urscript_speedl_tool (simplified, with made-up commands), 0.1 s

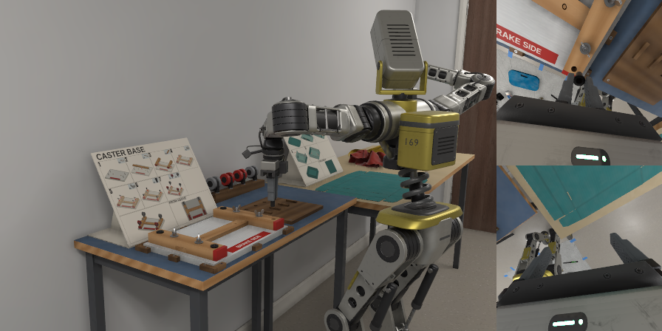R 644 188 1992, 0 100 0, 78 0 63, 110. L 79 388 1473, 0 100 0, 34 0 94, 21. Base. Camera 506, 0 19 98, 100 0 0

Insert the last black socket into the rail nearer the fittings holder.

right: speedl(in_tool([0.000, 0.000, 0.000, 0.00, 0.00, 0.00]), a=5)
right: rq_move(0)
left: speedl(in_tool([-0.004, -0.018, 0.003, -0.03, 0.01, -0.06]), a=5)
left: rq_move(255)
set_base([0.000, 0.000, 0.00])
